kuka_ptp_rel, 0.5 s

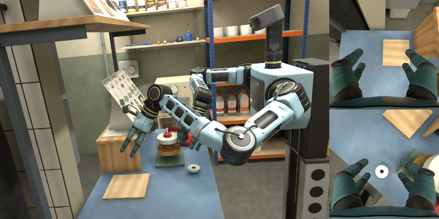R joints 91 20 -95 114 -116 69 -31, 425 73 143, 37 32 -87, 66 -75 1, 66, tips 19 -41 131, 19 41 131, -19 41 131, -19 -41 131. L joints 64 39 -44 93 -133 90 -55, 634 235 232, 57 0 -82, 0 -100 0, 90, tips 19 53 131, 19 -53 131, -19 -53 131, -19 53 132. Torso joints 730. Base. Camera 426 1066 611, 8 -95 -29, -99 -6 -9

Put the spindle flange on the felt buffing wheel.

R: PTP_REL {A1 -4.64, A2 -1.49, A3 -4.25, A4 -2.36, A5 -6.55, A6 -3.23, A7 1.56}
R: GRIP(66.4)
L: GRIP(90.3)
